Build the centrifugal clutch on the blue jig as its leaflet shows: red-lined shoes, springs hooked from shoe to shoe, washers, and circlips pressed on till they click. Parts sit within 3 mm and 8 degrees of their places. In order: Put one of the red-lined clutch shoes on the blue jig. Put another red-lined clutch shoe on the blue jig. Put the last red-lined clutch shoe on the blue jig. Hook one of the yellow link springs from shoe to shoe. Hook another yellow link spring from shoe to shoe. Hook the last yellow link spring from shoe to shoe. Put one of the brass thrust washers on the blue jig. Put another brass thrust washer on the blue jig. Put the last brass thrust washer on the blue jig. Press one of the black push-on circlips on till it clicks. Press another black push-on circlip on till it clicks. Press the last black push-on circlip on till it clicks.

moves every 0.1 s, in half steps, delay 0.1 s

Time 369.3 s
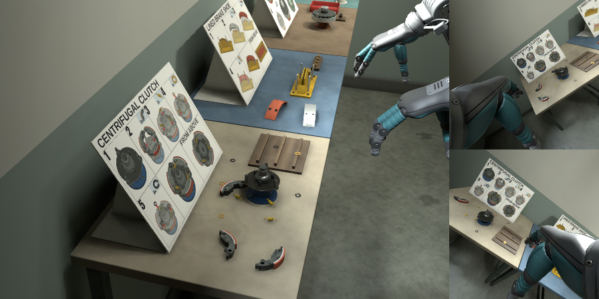C533 R598634547500600500404500527096t515488623i521606624m504606625r487607622e682648564 L576609427500600500596500472096t515512623i521394624m504394625r487393622e614626357

hold
B503500500
B512500498
B525500497
B538500495
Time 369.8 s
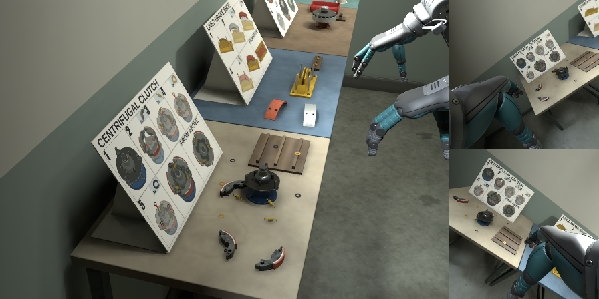C533 R596634548501600500404500528096t515488623i521606624m504606625r487607622e681648565 L574609428500600500596500472096t515512623i521394624m504394625r487393622e613626358

B549501494
B557501493
B563501493
B567501492
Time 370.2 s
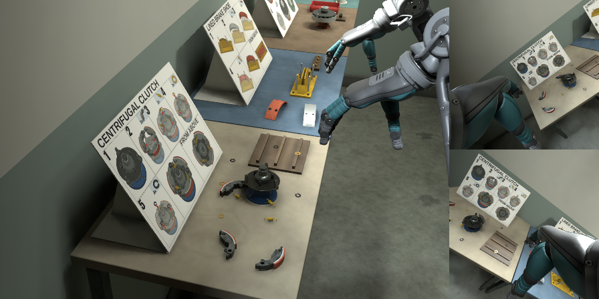C533 R578634556500600500404500529096t515488623i521606624m504606625r487607622e665648570 L554609436500600500596500470096t515512623i521394624m504394625r487393622e593626365

B568502491
B566502492
B561503493
B555503493
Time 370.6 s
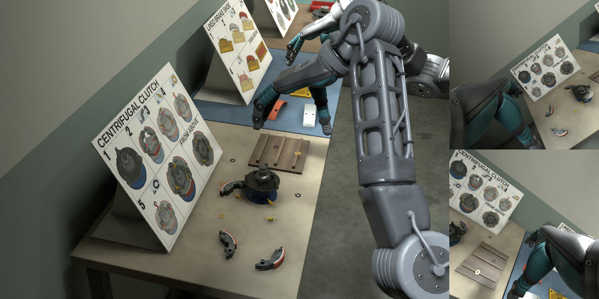C533 R553634567500600500405500532096t515488623i521606624m504606625r487607622e641648579 L526609447500600500595500468096t515512623i521394624m504394625r487393622e565626375

B546502494
B535501496
B523501497
hold
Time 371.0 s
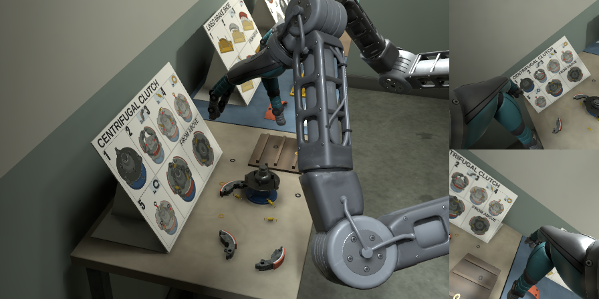C533 R537633574500600500406500533096t515488623i521606624m504606625r487607622e624648585 L509609454500600501594500467096t515512623i521394624m504394625r487393622e544626382

hold
hold
hold
hold
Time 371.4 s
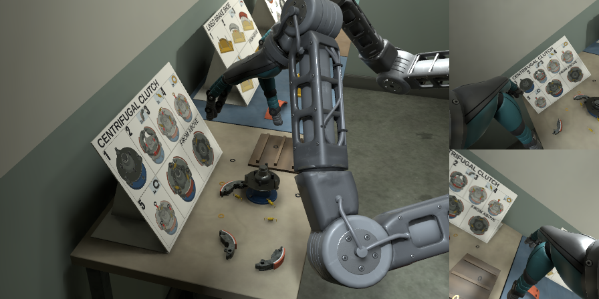C533 R537634574501600500406500533096t515488623i521606624m504606625r487607622e622648585 L509609454500600500594500467096t515512623i521394624m504394625r487393622e542626383

hold
hold
hold
hold
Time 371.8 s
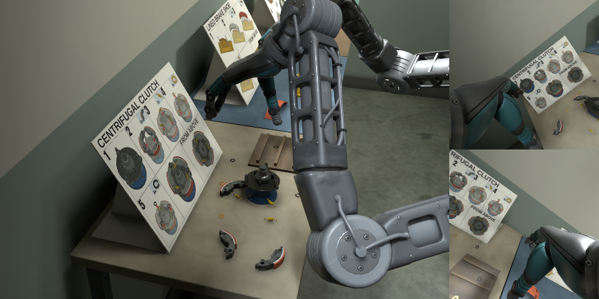C533 R537634574500600500406500533096t515488623i521606624m504606625r487607622e622648585 L508609454500600500594500467096t515512623i521394624m504394625r487393622e542626383

Li498500500m500512501r500507501
Li496500500m500543488r500533498
Li495500500m501558464r502561474
Lm502543455r502554453
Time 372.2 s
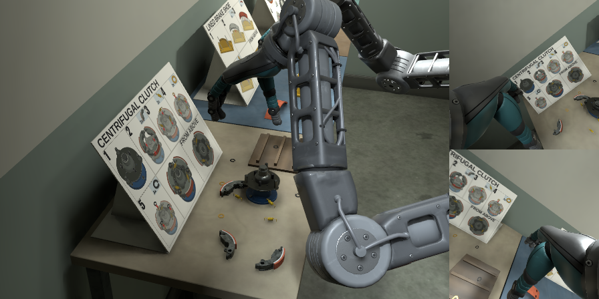C533 R537634574500600500406500533096t515488623i521606624m504606625r487607622e622648585 L508609454500600500594500467087t515512623i518395624m504425620r487416622e542626383

Li498500500m502519466r504529451
Lr502507473
Lm500502493r500502492
Lm500501495r500500495
